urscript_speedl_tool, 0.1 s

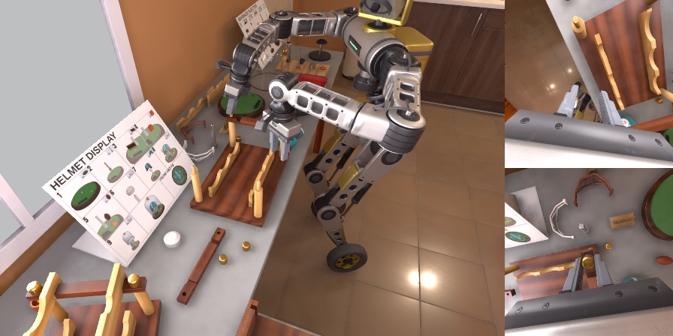R -74 595 970, -25 97 8, 32 1 95, 22. L 79 585 715, 0 100 0, -57 0 82, 39. Base. Camera 785, 0 67 74, 100 0 0

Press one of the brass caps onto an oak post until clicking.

speedl(in_tool([-0.007, -0.003, 0.004, -0.04, 0.01, -0.01]), a=5) # right
rq_move(255) # right
speedl(in_tool([0.000, 0.000, 0.000, 0.00, 0.00, 0.00]), a=5) # left
rq_move(165) # left
set_base([0.000, 0.000, 0.00])
